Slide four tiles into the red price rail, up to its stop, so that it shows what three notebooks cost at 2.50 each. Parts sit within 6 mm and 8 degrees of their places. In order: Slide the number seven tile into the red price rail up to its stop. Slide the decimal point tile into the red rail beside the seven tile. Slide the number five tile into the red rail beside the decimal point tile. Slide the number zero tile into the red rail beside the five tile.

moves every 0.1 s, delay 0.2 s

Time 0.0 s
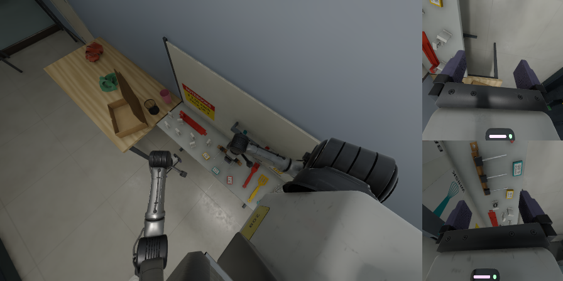C569 R531695299500600500434500425094e604648263 L446689280500600500434500425094e449647198

hold
R500501499
R500503494499503501500
R501507485497508502500e498503478
R503512476494513503500e495504463
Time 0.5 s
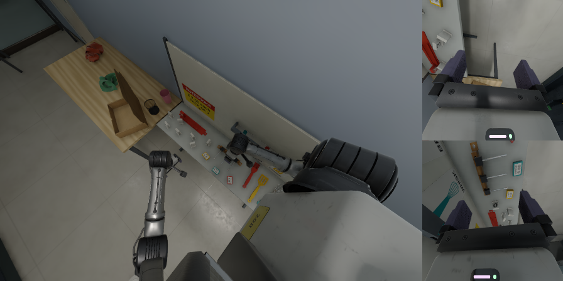C569 R531695299500600500434500425094e604648263 L446689280500600500434500425094e449647198

R505516468493516503500e493502452
R507517463492519502500e492499445
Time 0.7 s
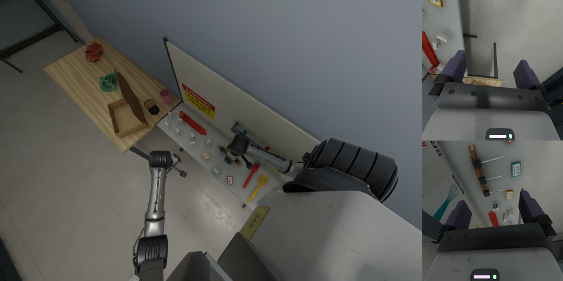C569 R531697297499600498431498428094e604648259 L446689280500600500434500425094e449647198

R509517459491522501500e490495441
R511516459491523500500e489492442
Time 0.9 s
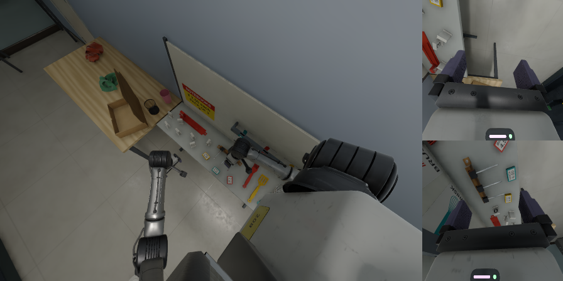C569 R532700290496600493423493436094e602649250 L446689280500600500434500425094e449647198

R512514462492521499500e489490447
R511511467494517499500e490490456
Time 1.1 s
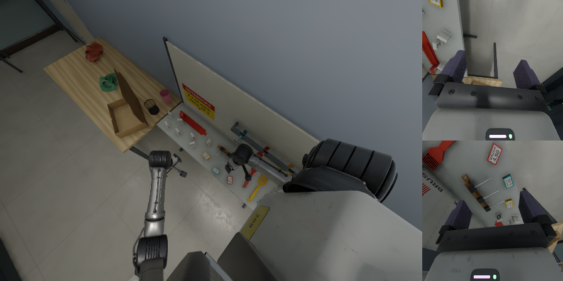C569 R533703282493599488414488450094e600648238 L446689280500600500434500425094e449647198

R509507476496513499500e492491467
R506504486497507499500e495494481
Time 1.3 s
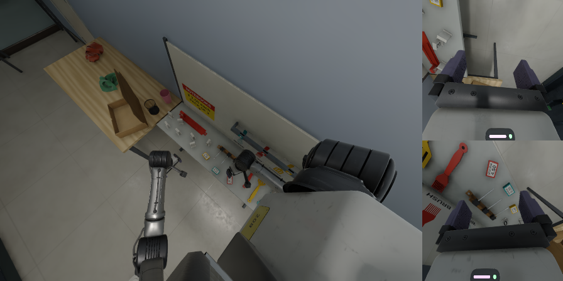C569 R536707274492598483408486464094e598646227 L446690280500600500434500425094e449647198

R502501495
hold
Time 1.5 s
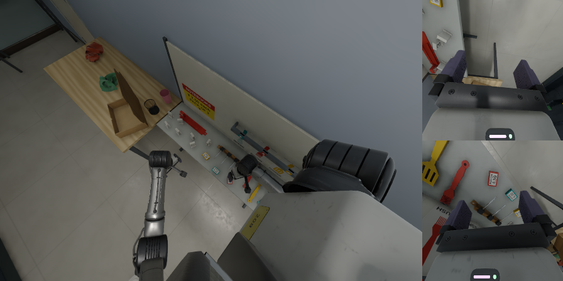C569 R538708269491598481404486474094e597644219 L446689280500600500434500425094e449647198

hold
L500500488500510500460
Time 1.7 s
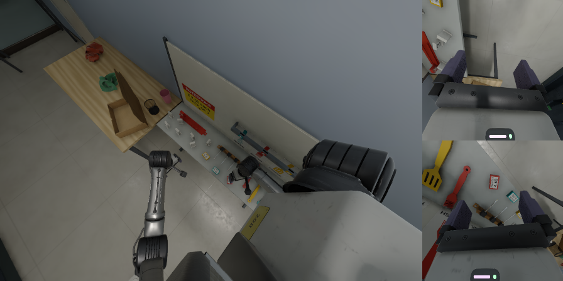C569 R539708267490597480404486476094e596644217 L446689280500600500434500425094e449647198

L501500475500520500460
L500501462500530500460
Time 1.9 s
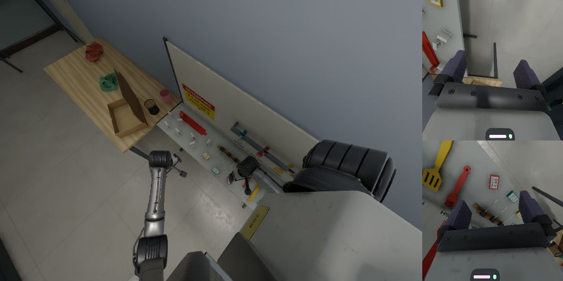C569 R539708267491597479404486476094e596644218 L446689280500600500434500425094e449647198

L501502456500536500460
L501502452500539500460
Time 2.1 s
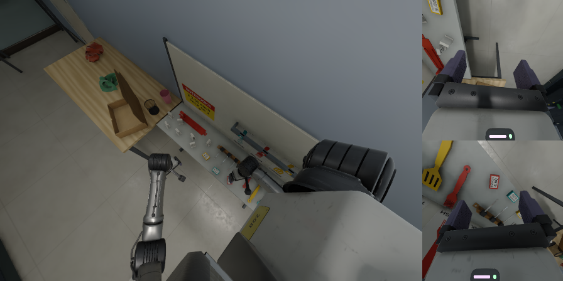C569 R539708267491597480404486476094e596644218 L446689275500600500425500434093e446647193

L501501451500540500460
L501501452499540500466
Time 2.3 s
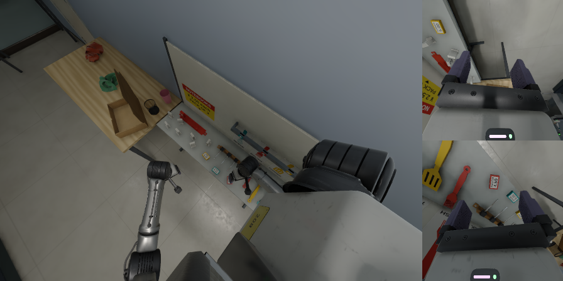C569 R539708267491597479404486476094e596644218 L446690266500600500411500455074e442647185

L501501452499540500500
L501501452499539499500
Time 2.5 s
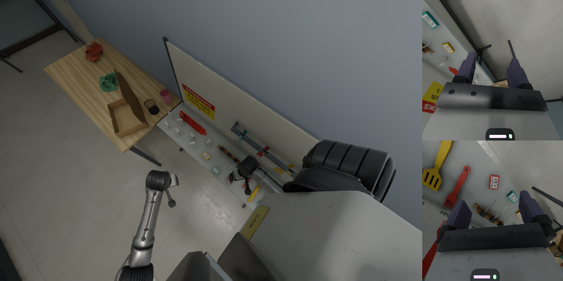C569 R539708267490597479404486476094e596644218 L447690256500600501402500482056e436646175

L501501452500539499500
L501501453500539500500
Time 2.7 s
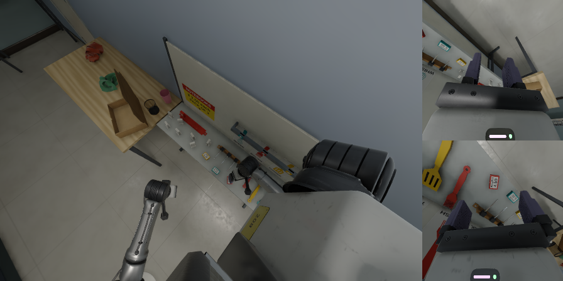C569 R539708267490597479404486476094e596644218 L447690246499600500401499511038e431643166

L501501453500539500500
L501501458499535500500
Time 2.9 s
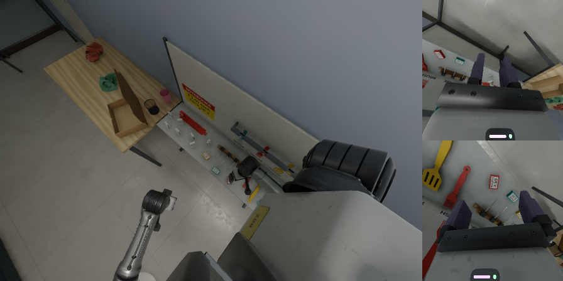C569 R539708267490597479404486476094e596644218 L447690236500600500407500538031e427639157

L500501466499528500500
L501501480500518500500
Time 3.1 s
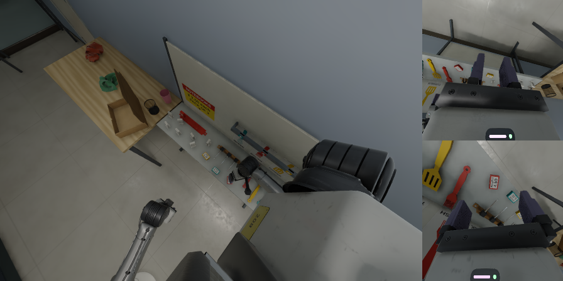C569 R539708267491597479404486476094e596644218 L448690227500600500421499562031e423635149

L500500491500508500500
L500500498
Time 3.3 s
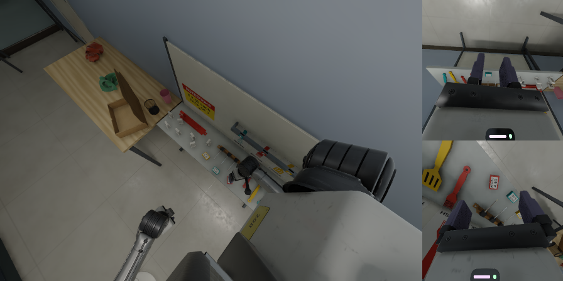C569 R539708267490597479404486476094e596644218 L448690219500600500436500577031e420631144

hold
hold
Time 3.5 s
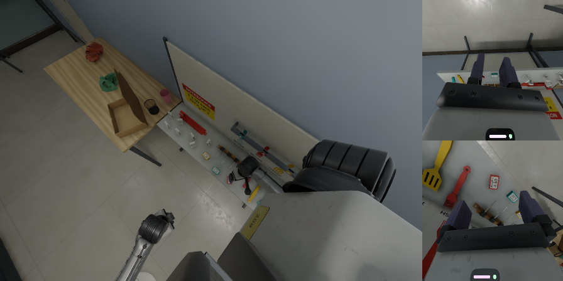C569 R539708267491597479404486476094e596644218 L448691217500600500442500581031e419629142

B501500498
B502500493
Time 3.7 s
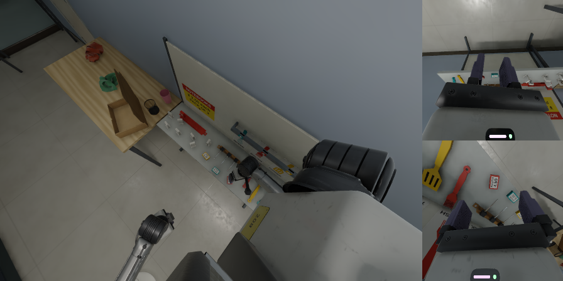C569 R539708267491597480404486476094e596644218 L448691217500600500442500581031e419629142

B505500486
B508500478
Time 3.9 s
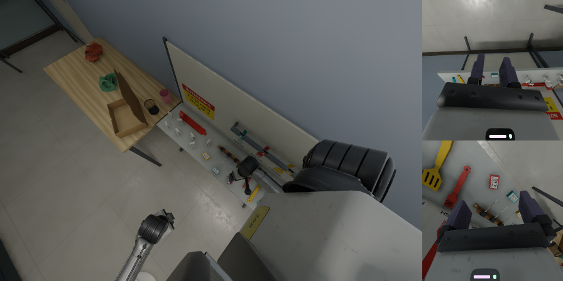C569 R539708267491597480404486476094e596644218 L448691217500600500442500581031e419629142

B511500470
B514501462
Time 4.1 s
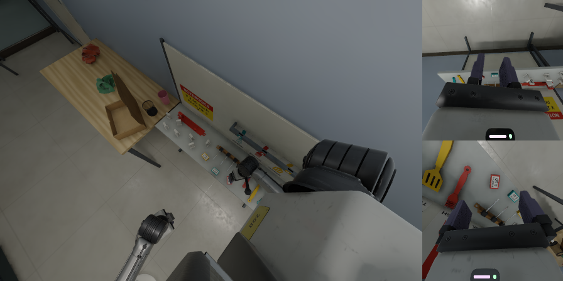C569 R538708274490597480404486478094e595643224 L447690225500600500443500582031e418628149

B517501454
B520501447
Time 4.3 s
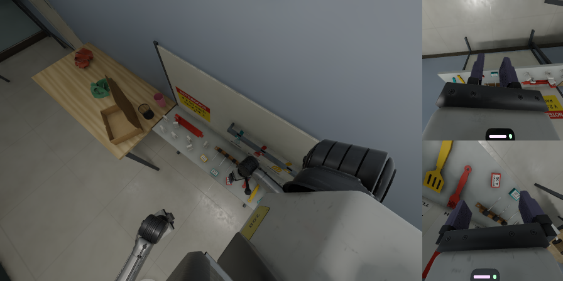C569 R539708274490597480403486478094e595643224 L447690225500600500443500582031e418628149

B523503441
B526505436
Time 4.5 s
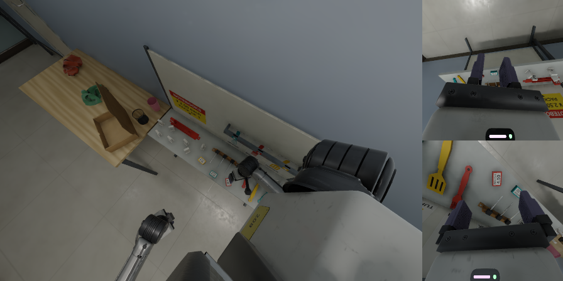C569 R542709274490597480403486478094e599645224 L450692225500600500444500583031e422630148

B529506431
B531507426
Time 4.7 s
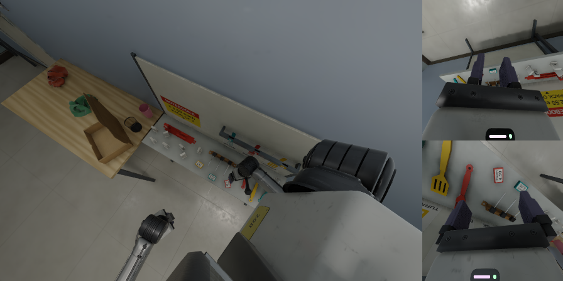C569 R538708275490597480403486478094e595644225 L446691227500600500444500583031e418629149

B532510422
B534513418
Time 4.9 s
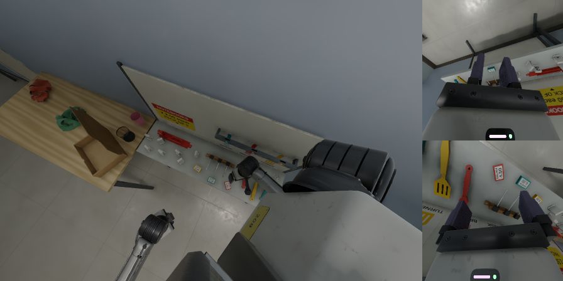C569 R540710274490597480403486479094e598646223 L448693225500600500444500583031e421631148

B535515416
B535518413
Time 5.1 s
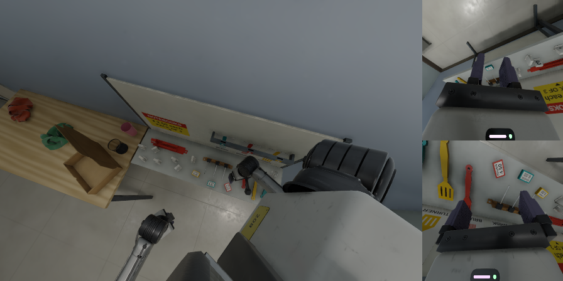C569 R539708273490597480404486478094e597644223 L447691224500600500443500582031e421629146

B534521412
B533523411
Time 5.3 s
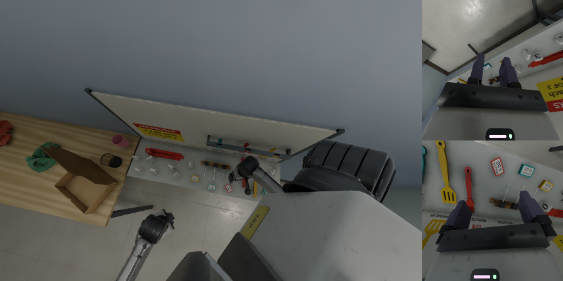C569 R539710275490597480403485480094e596646225 L446693228500600500445500583031e419631150

B532524412
B530526412
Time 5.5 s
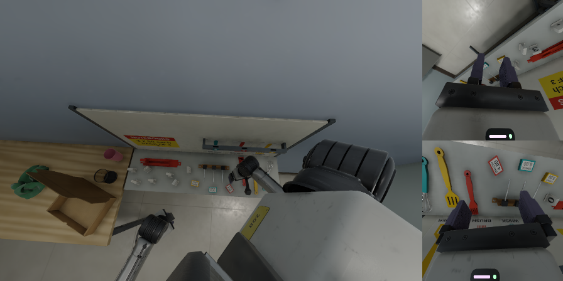C569 R541709272490597480403485479094e599645223 L449692224500600500444500583031e422630146

B528528414
B525529416
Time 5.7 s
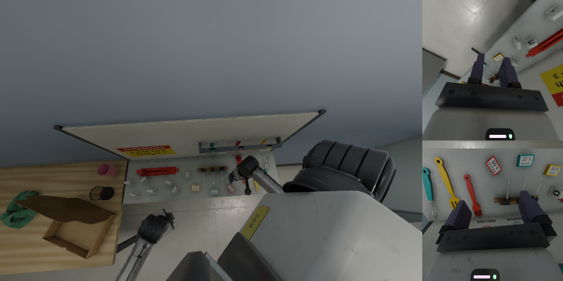C569 R540704270490597480403485478094e598640221 L448687222500600500444500583031e422625144

B522528420
B518527423
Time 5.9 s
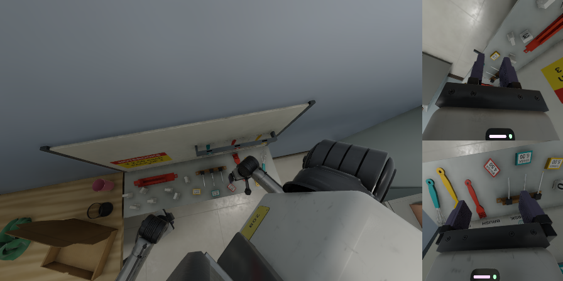C569 R542713274490597480403486480094e599648224 L450695226500600500445500583031e422634150

B515526428
B513525432
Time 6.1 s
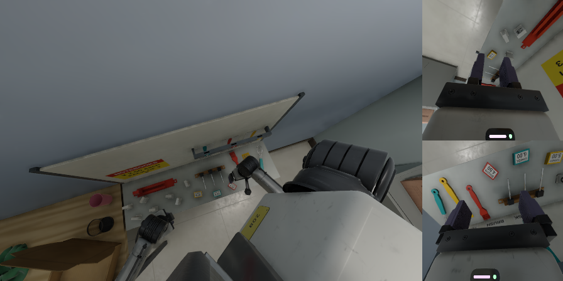C569 R540709272490597480403485479094e597645223 L448692224500600500444500583031e420630148

B511523438
B509520444
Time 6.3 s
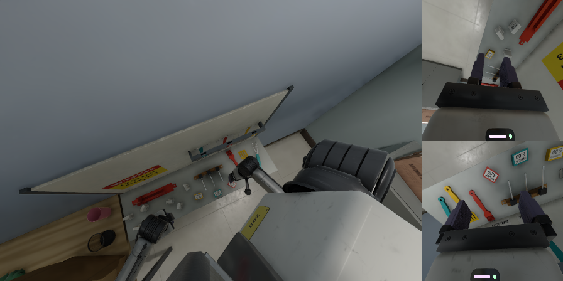C569 R540709270490597480404486478094e598645221 L449692221500600500443500582031e421630145

B506518451
B504515458
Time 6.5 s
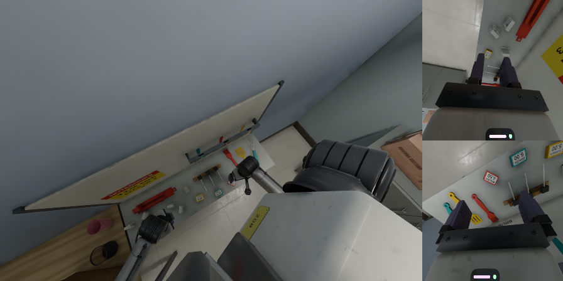C568 R541709274490597480404485478094e598645225 L449692225500600500443500582031e422630149

B504513465
B503510472
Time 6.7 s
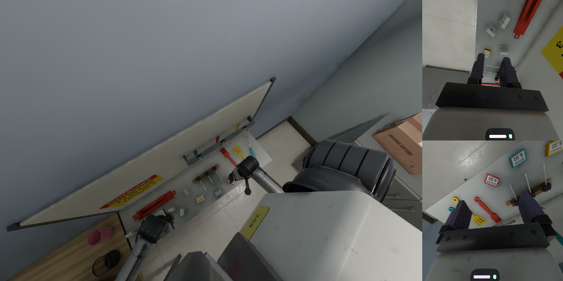C568 R541709274490597480404486478094e598645225 L450692225500600500443500582031e422630149

B501507480
B501504488
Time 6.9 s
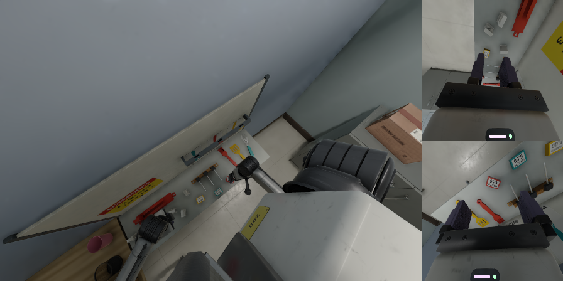C568 R541709275490597480404486477094e598645225 L450692225500600500442500582031e422630149

hold
hold
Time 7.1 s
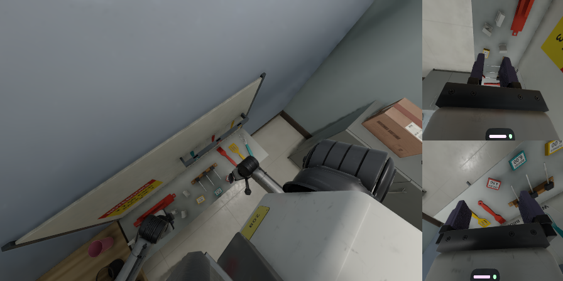C568 R541709275490597479404486477094e598645225 L450692224500600500442500581031e422630149

hold
hold
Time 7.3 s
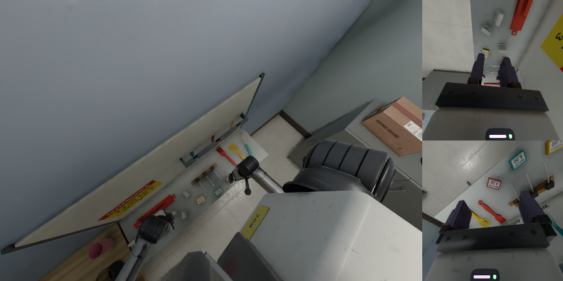C568 R541709275490597480404486476094e598645225 L450692224500600500442500581031e422630149

hold
hold
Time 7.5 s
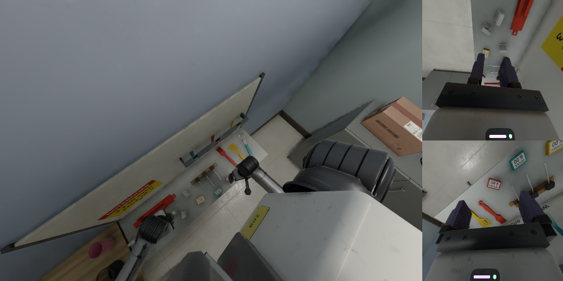C568 R541709275491597480404486476094e598645225 L450692224500600500442500581031e422630149

L502514499500491500500
L505529499500481500500
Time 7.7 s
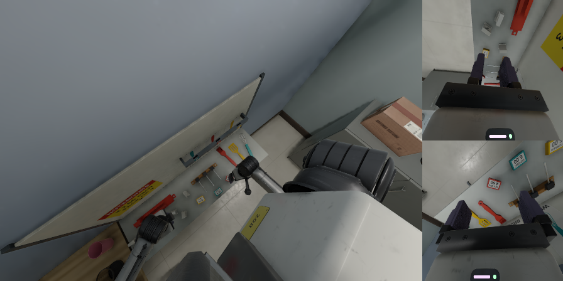C568 R541709275491597480404486476094e598645225 L450692224500600500442500581031e422630149

L509544498500472500500
L509550498500467500500
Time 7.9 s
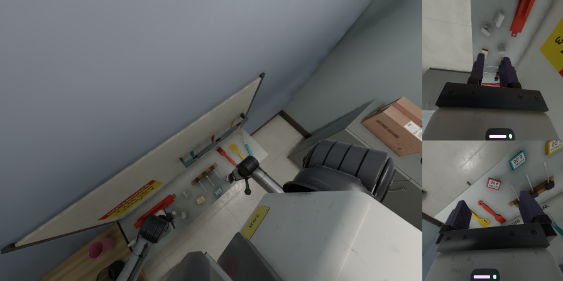C568 R541709275490597480404486476094e598645225 L450695224500600500435500576031e422631149

L509554498500464500500
L509554498500464500500
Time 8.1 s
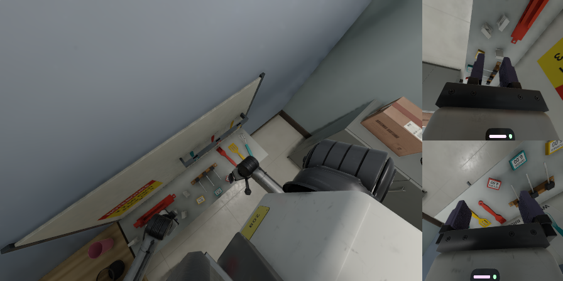C568 R541709275491597480404486476094e598645225 L452705224500600500421500561031e427635149

L509554498501464500500
L509553497501465500500
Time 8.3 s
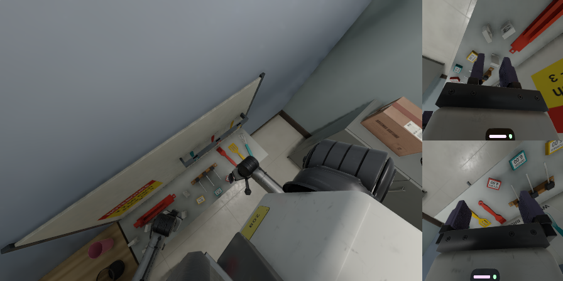C568 R541709275491597480404486476094e598645225 L454716224500600499408500538031e434640149

L508548497500468500500
L506539499500474501500
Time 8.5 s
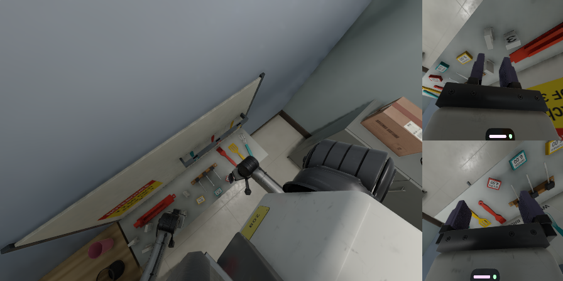C568 R541709275491597480404486476094e598645225 L456727223500600500401500514031e441645150

L503524500500484501500
L502510499500493500500
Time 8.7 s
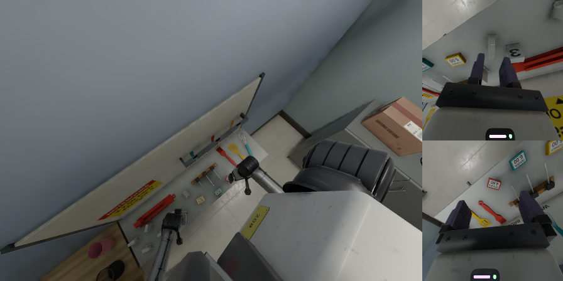C568 R541709275491597480404486476094e598645225 L457737222501600500400501492031e449649151

L499502500500498500500
L500500500
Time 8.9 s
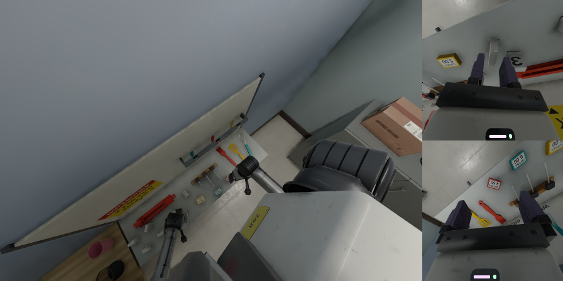C568 R541709275491597480404486476094e598645225 L458741222500600500402500482031e453652153

hold
hold
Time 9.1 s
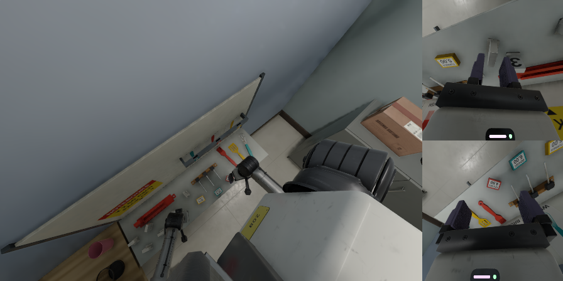C568 R541709275491597479404486476094e598645225 L458741222500600500402500481031e453652153

L500509500
L500518500
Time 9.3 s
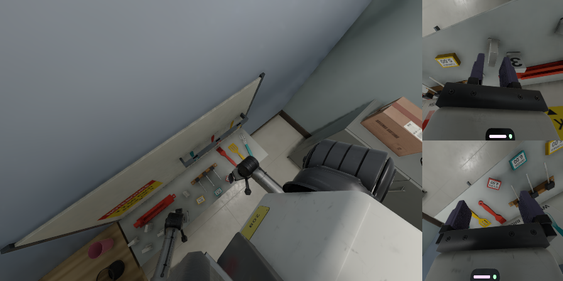C568 R541709275491597479404486476094e598645225 L458741222500600500402500481031e453652153

L500524501
L500522500500500500468
